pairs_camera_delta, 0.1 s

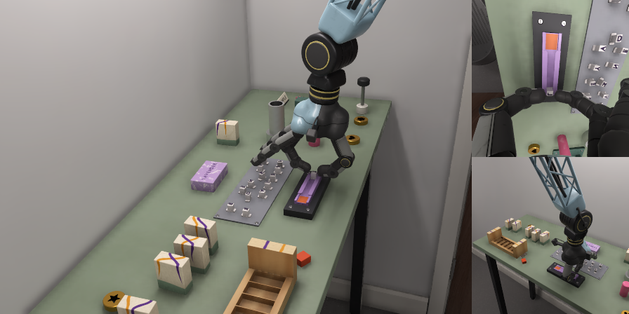R 171 33 1106, -3 86 52, -92 -22 32, 14, tips 0 -20 158, 30 125 157, 0 17 160, -30 125 157. Camera 606, -7 -88 -48

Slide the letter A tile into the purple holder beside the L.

position x=-7 y=-8 z=-7 grip=-1 thumb thumb_x=+0 thumb_y=+0 thumb_z=+0 index index_x=+0 index_y=+0 index_z=+0 middle middle_x=+0 middle_y=+0 middle_z=+0 ring ring_x=+0 ring_y=+0 ring_z=+0
